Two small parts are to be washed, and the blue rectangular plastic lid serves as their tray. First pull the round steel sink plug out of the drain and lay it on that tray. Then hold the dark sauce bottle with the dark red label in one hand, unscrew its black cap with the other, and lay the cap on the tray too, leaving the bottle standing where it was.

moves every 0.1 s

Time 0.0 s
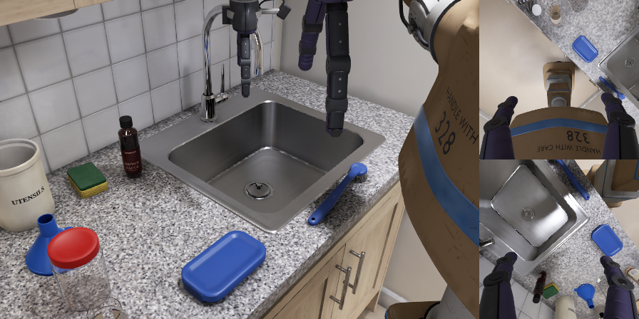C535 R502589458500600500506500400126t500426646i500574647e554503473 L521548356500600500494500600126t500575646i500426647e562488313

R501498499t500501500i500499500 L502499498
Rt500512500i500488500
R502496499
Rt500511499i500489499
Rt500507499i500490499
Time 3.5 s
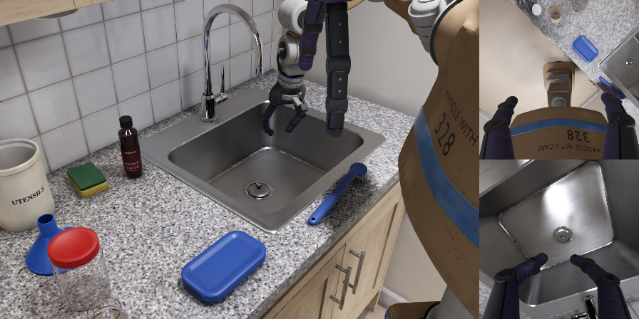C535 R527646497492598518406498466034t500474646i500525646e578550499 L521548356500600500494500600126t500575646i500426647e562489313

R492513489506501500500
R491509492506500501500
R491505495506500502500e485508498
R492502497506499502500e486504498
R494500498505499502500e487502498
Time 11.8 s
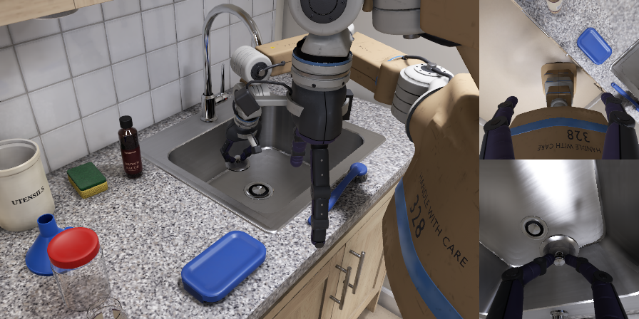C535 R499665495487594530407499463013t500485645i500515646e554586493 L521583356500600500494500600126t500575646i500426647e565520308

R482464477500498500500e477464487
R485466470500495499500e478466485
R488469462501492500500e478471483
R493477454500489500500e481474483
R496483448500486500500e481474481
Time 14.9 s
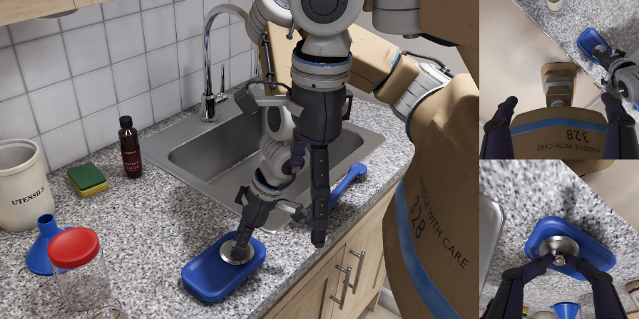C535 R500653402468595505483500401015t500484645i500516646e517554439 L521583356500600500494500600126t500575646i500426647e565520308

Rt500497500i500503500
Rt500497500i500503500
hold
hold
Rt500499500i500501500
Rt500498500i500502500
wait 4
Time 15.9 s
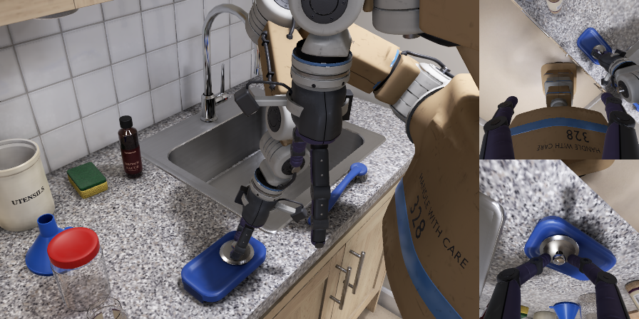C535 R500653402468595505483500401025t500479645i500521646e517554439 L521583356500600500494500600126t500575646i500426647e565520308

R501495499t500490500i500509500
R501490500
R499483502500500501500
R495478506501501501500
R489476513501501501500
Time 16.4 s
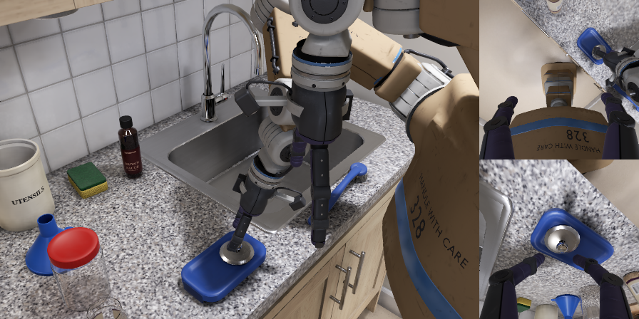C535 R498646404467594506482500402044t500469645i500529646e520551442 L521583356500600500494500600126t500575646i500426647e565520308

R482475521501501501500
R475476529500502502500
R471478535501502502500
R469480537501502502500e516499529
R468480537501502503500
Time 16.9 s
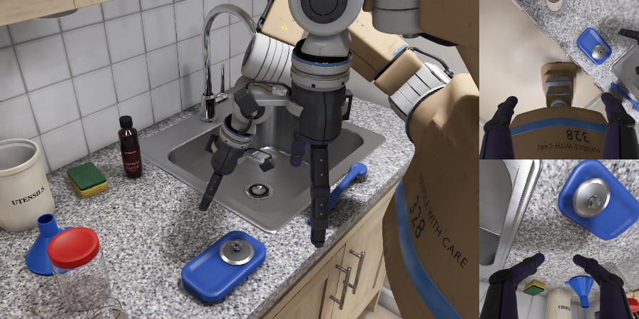C535 R484635421465593508480500402044t500469645i500530646e528548458 L521583356500600500494500600126t500575646i500426647e565520308

R467479536501502503500
R468480537501503503500
R468480538501503503500
R469480537501502503500
R468480537502502503500
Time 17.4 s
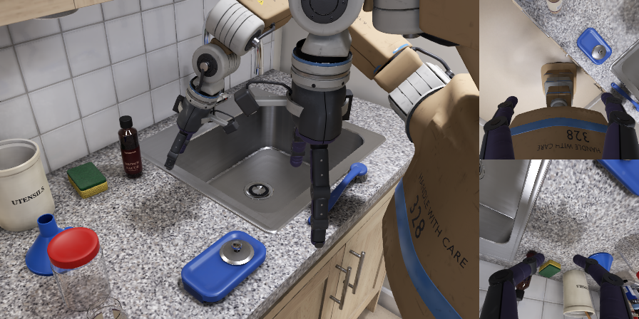C535 R466626441462592510476500403044t500469645i500530646e533550467 L521583356500600500494500600126t500575646i500426647e565520308

R468480537502502503500e501499500
R468480537501502504500e498498497
R468480537501503504500e495501495
R467483538502503504500e488508492
R468487537502502503500e484511489
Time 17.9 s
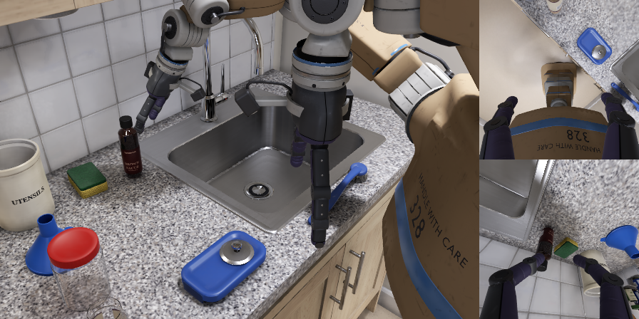C535 R449617461458590513472500404044t500469645i500530646e532550466 L521583356500600500494500600126t500575646i500426647e565520308

R470491534501502503500e482513487
R475493528501502503500e481513484
R482496520
R488497512501501502500
R494498505
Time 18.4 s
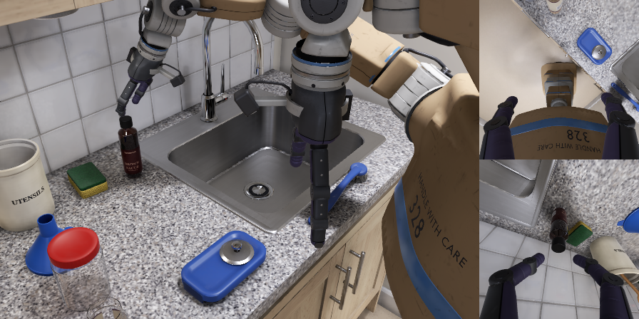C535 R438615473456589514469500405044t500469645i500530646e524555459 L521583356500600500494500600126t500575646i500426647e565520308

hold
hold
hold
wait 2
R503499498
hold
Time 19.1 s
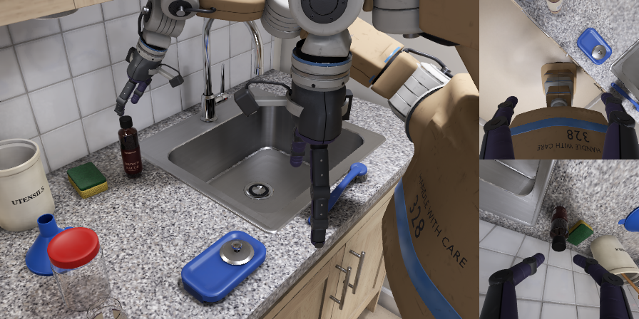C535 R438615473455588514469500405044t500469645i500530646e524556459 L521583356500600500494500600126t500575646i500426647e565520308

hold
hold
R501501499
R500504499
R499510500
R498514500e493515500
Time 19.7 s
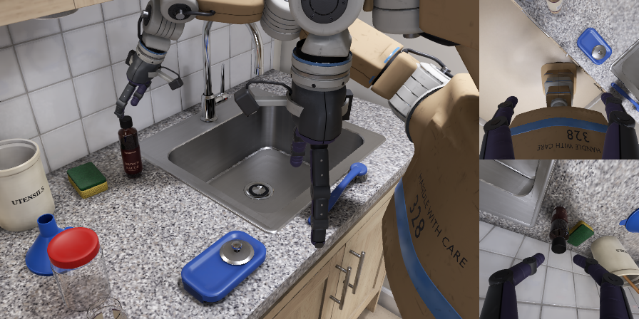C535 R437618473455588514469500405044t500469645i500530646e523557459 L521583356500600500494500600126t500575646i500426647e565520308

R498517501
R498516501
R498512501
R499507500
hold
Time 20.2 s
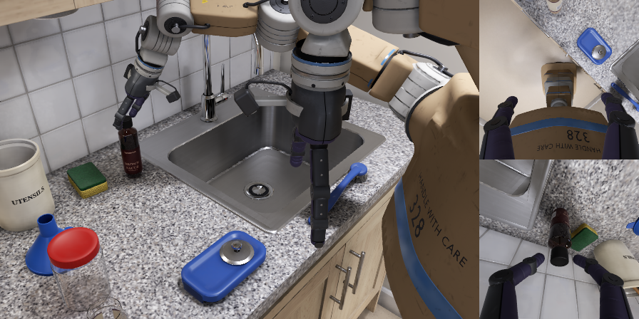C535 R435625474455588514469500405044t500469645i500530646e521563459 L521583356500600500494500600126t500575646i500426647e565520308

hold
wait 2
Rt500504500i500495500
R503499498
hold
Rt500504500i500496500
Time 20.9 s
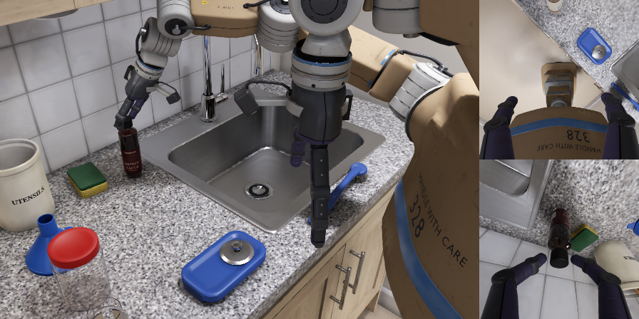C535 R435626474455588514469500405036t500473645i500525646e521563460 L521583356500600500494500600126t500575646i500426647e565520308

Ri500496500
Rt500504500i500496500
Rt500504500i500496500
Ri500496500
Rt500503501i500499500
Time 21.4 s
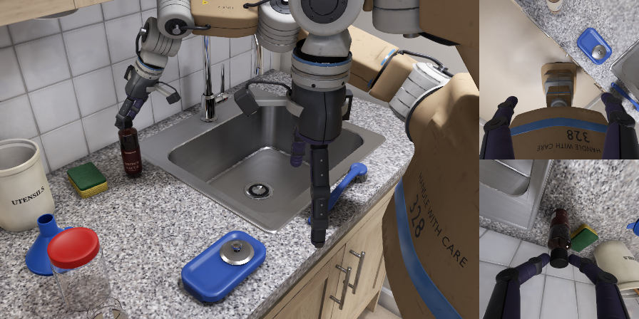C535 R435626474455588514469500405026t500478646i500521647e521563460 L521583356500600500494500600126t500575646i500426647e565520308

Rt500504499i500492498
Rt500516494i500474489
Rt500527486i500460477
Rt500530484i500457473
Rt500531484i500456473
hold
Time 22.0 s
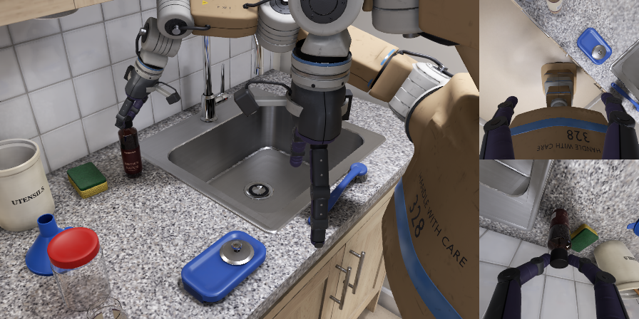C535 R435626474455588514469500405021t500481645i500519646e521563460 L521583356500600500494500600126t500575646i500426647e565520308

hold
R503497499 Lt500495500i500506500
R502494499 L501502501502497500500t500488500i500512500
R502490498 L500505504505494500500t500488500i500512500
R504485496501499500500 L498510508509489500500t500490500i500511500
R508482494501497500500 L496514512513485499500t500493500i500511500
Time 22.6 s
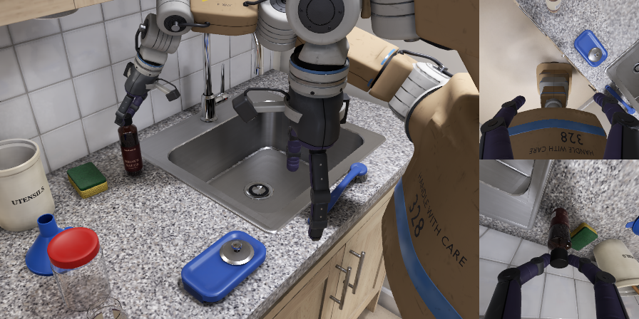C535 R435623474455588514470500405021t500481645i500519646e521561459 L520586358500600506486494599105t500561646i500439647e561520304

R514481490500494500500 L495519516517481499500t500495500i500511500e467511472
R520484486500490500500 L494522519519478499500t500495500i500511500
R527489481500486500500 L495523521520477499500t500494500i500511500
R531493477500483500500 L495523522520477498500t500493500i500510500
R534496475499481500500 L494523521520478496500t500492500i500504500
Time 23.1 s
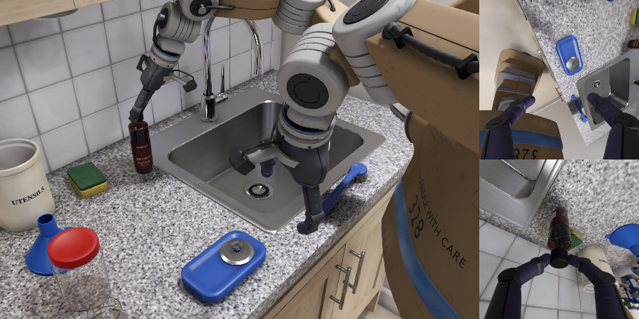C535 R445617466453588506489501401021t500481645i500519646e532557471 L516597369495593536451466580079t500552646i500456647e544528290

R534497475499481500500 L493523520521479494500t500492500i500503500
R534498475500481499500 L493524521522479492500t500492500
R533498474500481499500 L494524521522480491500t500496500i500514499
R534498473499480499500e518501514 L494525521522481490500t500500499i500501500
R534497474499480499500e517502513 L494524521522482489500t500494499i500508499
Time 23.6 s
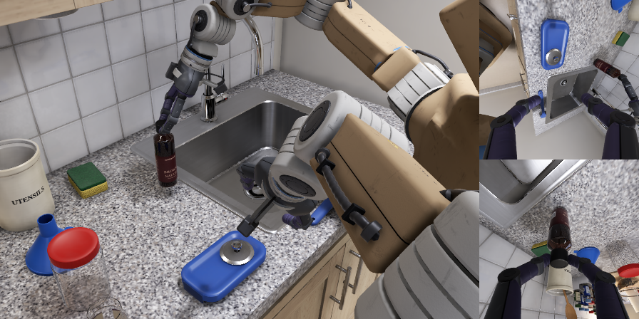C535 R462617454453588490522501403021t500481645i500519646e543559482 L512610382488575565422453541061t500543646i500465647e529545282

R533498475500481499500 L494524521522483488500t500499500i500494500
R534498474500480499500 L493525522523484487500
R533499474500480499500 L493526521523486486500e480559497
R533499474499480499500 L493526522524488485500e484565499
R533500474499481499500 L493526522524489484500i500499500
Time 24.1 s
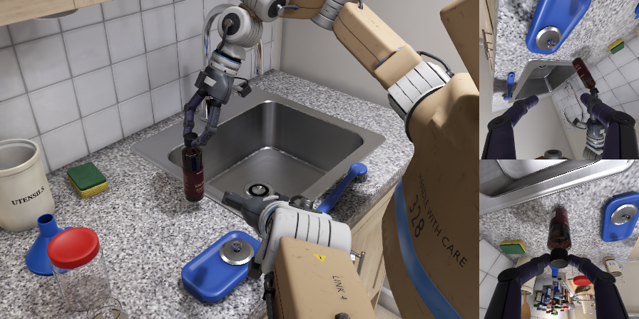C535 R478617441460588476554501416021t500481645i500519646e551562487 L507622394483549586406466501065t500542646i500459647e518572279

R533499474499481499500 L494525522524490483500
R533499474500481499500 L494523523522491484500
R533499475500481499500 L494520523519492487500
R529499477500482500500 L494515524515494491500
R525499480499484500500 L495511526511496494500
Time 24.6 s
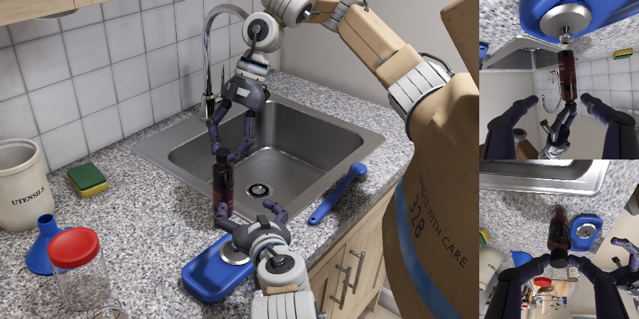C535 R494618428470588464578501437021t500481645i500519646e554564490 L503633406479522595402496479066t500542646i500459647e519604284

R518498485499489499500 L495505528507498497500
R513498490500493499500 L495501528
R507498494 L495498526
L496498521500500500500
L498499514
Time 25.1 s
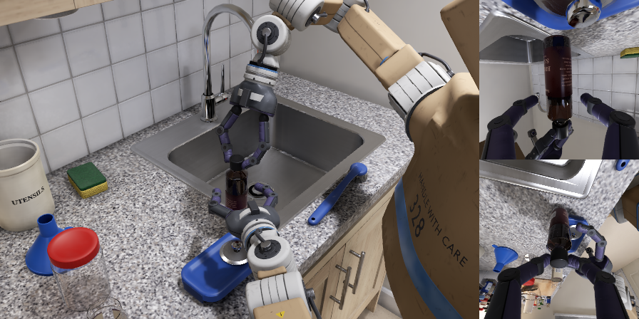C535 R500619424475588461585501447021t500481645i500519646e554564490 L500634420478517596403500478066t500542646i500459647e522609298

L499498509
hold
hold
hold
hold
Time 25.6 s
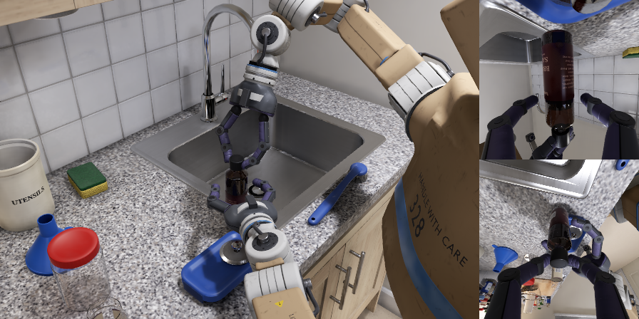C535 R500618424475588461585501447021t500481645i500519646e554564490 L499634423478517596403500477066t500542646i500459647e522609300

hold
R501497499 L502498498
L503497498e499497500
R501497499500499500500 Le499497501
hold
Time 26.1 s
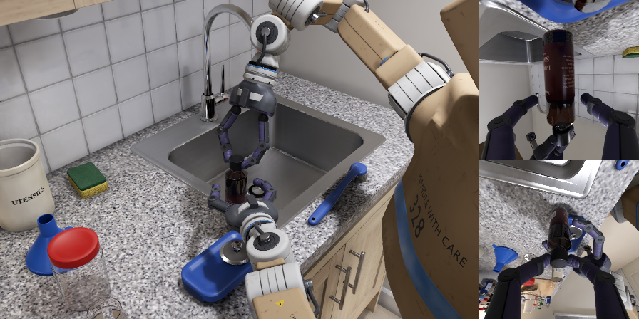C535 R500618424475588461585500447021t500481645i500519646e554564490 L500634422478517596403500477066t500542646i500459647e522608300

hold
L500499499t500496500i500504500
Lt500495500i500505500
L500498498t500495500i500505500
R501499499t500523489i500465481 Lt500495500i500505500
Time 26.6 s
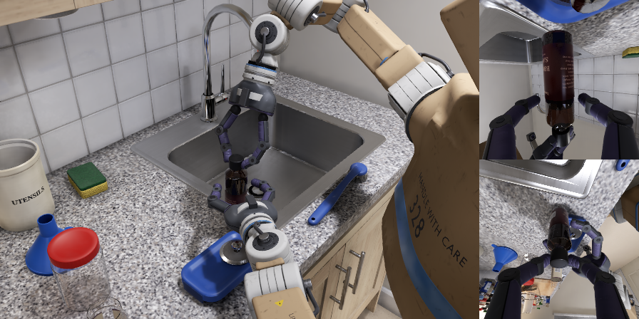C535 R499618424475588460585500447021t500481645i500519646e554564490 L499634422478517596403500477057t500537646i500463647e522608300

Rt500508497i500487496 Lt500495500i500505500
Rt500499500i500501500 Lt500495500i500505500
R502497499t500497500i500503500 Lt500495500i500505500
Lt500494500i500505500
Lt500494500i500505500
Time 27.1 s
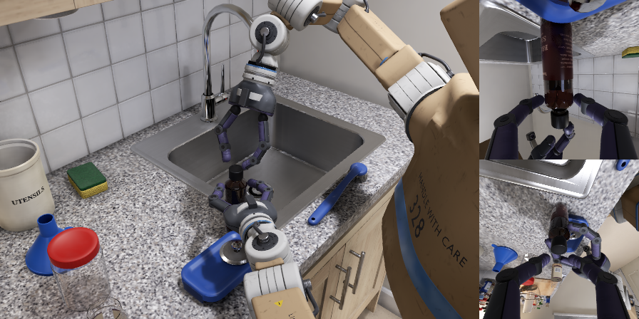C535 R499618424475588460585500447027t500478645i500522646e554564490 L499634422478517596403500477043t500530646i500470647e522608300

R501499499500501500500t500495500i500506500 Lt500494500i500505500
R501499499500505498500t500495501 Lt500494498i500509498
R501498498499510495500t500495501e498493497 Lt500481493i500528490
R501498498499518491500 Lt500470487i500543479
R501498498498526487500i500501500 Lt500468485i500546475
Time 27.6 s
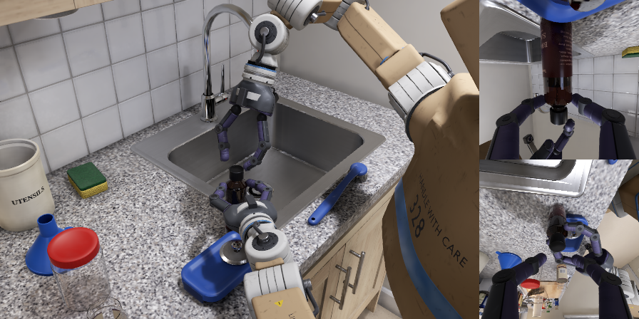C535 R499618424476590463576494436039t500472646i500527646e553562489 L499633422478517596403500477036t500526646i500473646e522608300

R501499498498533484500 Lt500467484i500546475
R501498498498538483500 Lt500469485i500542477
R501498498498541483500e489482485
R501498498498543483500 Lt500470486
R500498498499543484500e490480482
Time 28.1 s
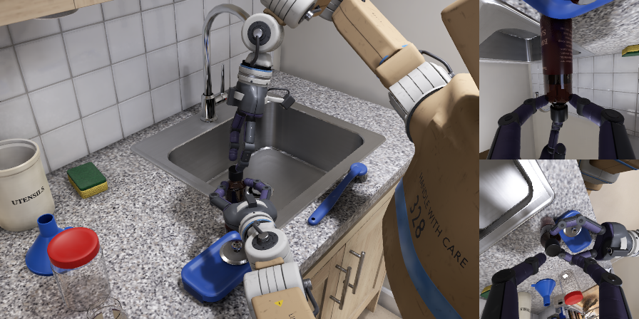C535 R499618424482595474516477404039t500472646i500528646e548554482 L499633422478516596403500477029t500522644i500477645e522608300

R501499498500543485500e490479481
R500498498501543486500
R501498498501543487500e490484480
R500498498502545489500e491483479
R500498498503545490500
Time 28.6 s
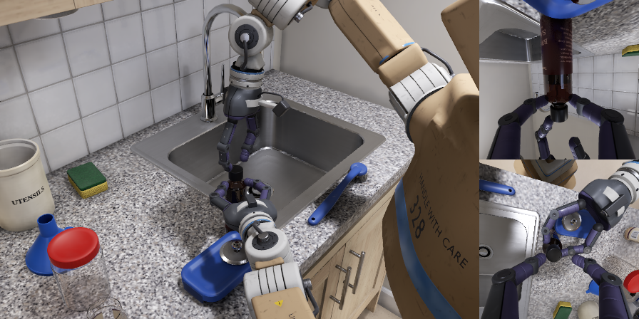C535 R499618423490599486440483422039t500472646i500528646e543545473 L499633422478516596403500477029t500522644i500476645e522608300

R501498498504545491500e491486478
R501499498504543492500e492487478
R501498498504541494500
R501498498504534495500
R501499498503524496500 L502503500
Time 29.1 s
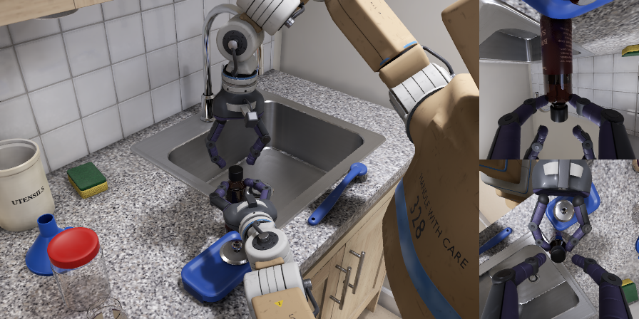C535 R499618423498600498402498482039t500472646i500528646e539540463 L499633422478516596403500477029t500522644i500476645e522608300

R501499499502516498500
R501499499501508499500
hold
R501499499500500500500
R501498499
hold
R501500499
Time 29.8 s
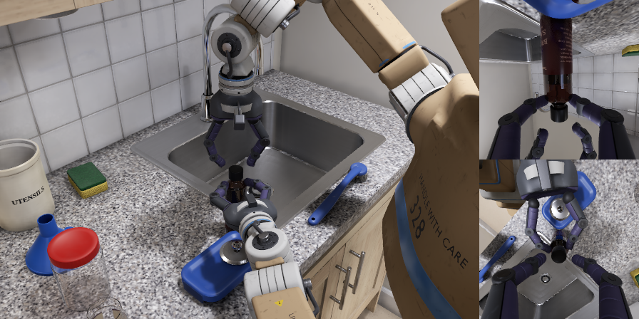C535 R499618423500600500400500497039t500472646i500528646e537540461 L499633422478516596403500477029t500522644i500476645e522608300

R501503500
R502507501
R502509502
R502511502e497504501
R501510502
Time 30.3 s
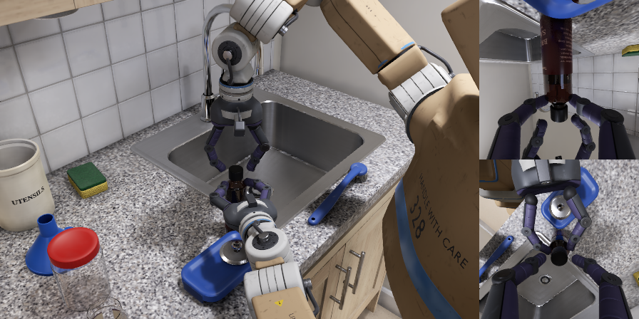C535 R499622424500600500400500497039t500472646i500528646e536542463 L499633422478516596403500477029t500522644i500476645e522608300

R501508501
R501505500
hold
hold
hold
Rt500505500i500495500
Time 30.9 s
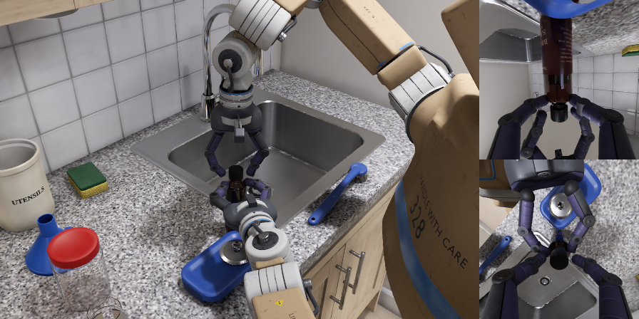C535 R499625425500600500400500496039t500472646i500527646e536543463 L499633422478516596403500477029t500522644i500476645e522608300

hold
Rt500505500
Rt500505500i500495500
Rt500505500i500496500
Rt500505500i500496500
Rt500506498i500492497 Li500543476
Rt500517492i500474488
Rt500528485i500459477
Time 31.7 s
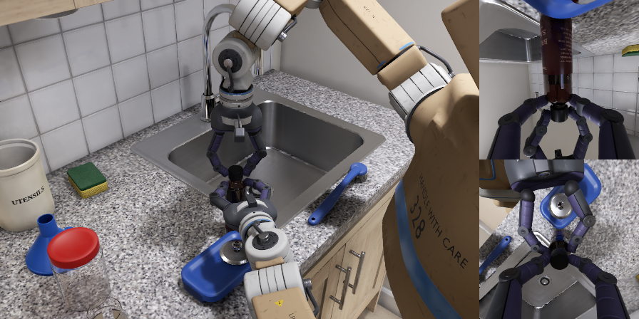C535 R499625425500600500400500497023t500481646i500520646e536543463 L499633422478516596403500477029t500522644i500477645e522608300

Rt500531483i500456473
Lt500484495i500524491
Lt500501500i500501500
Lt500502500i500498500
Lt500503500i500496500
Lt500508500i500491500
Lt500510501i500490501
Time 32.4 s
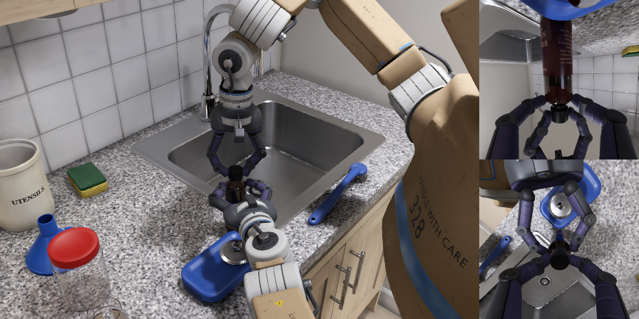C535 R499625425500600500400500497021t500482645i500520646e536543463 L499633422478517596403500477040t500528645i500471646e522608300

Lt500510501i500491501
R502498499 Lt500505501i500496501
R502496499 Lt500501500i500499500
R502493499 L501498499t500499500i500501500
R501488499 L501498501
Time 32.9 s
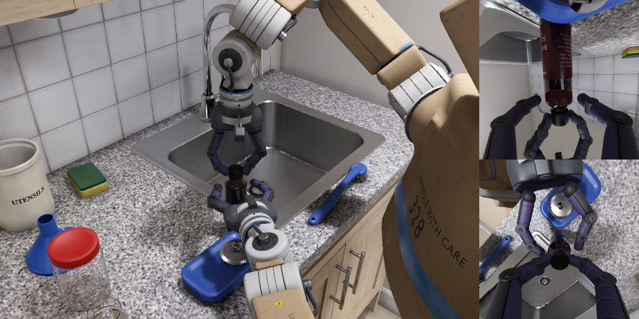C535 R499625425500600500400500497021t500482645i500520646e536543463 L499634422478517596403500477055t500536646i500464647e522608300

R501484499 L501498502
R501482499
R502484499 L500499500
R502489499 L500499500
hold
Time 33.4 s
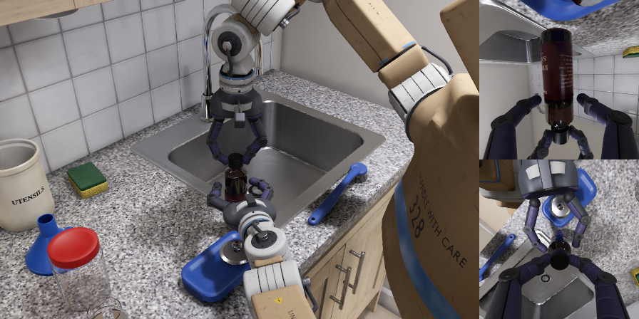C535 R499618425500600500400500496021t500482645i500520646e538540462 L499634423478517596403500477054t500536646i500465647e522608301

hold
hold
hold
Lt500495500i500505500
hold
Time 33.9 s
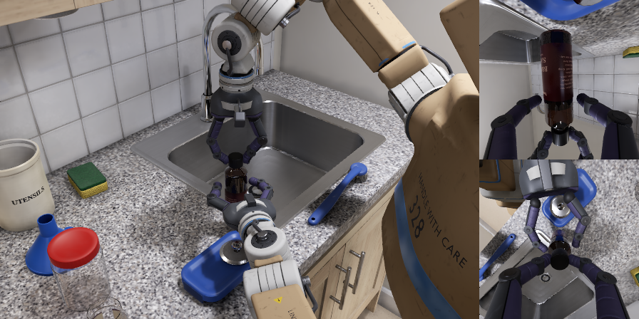C535 R499618425500600500400500496021t500482645i500520646e538540462 L499634424478517596403500477053t500535646i500465647e522608302

Lt500495500i500505500
Lt500495500i500505500
Lt500495500i500505500
Lt500495500i500501500
Lt500494499i500510498
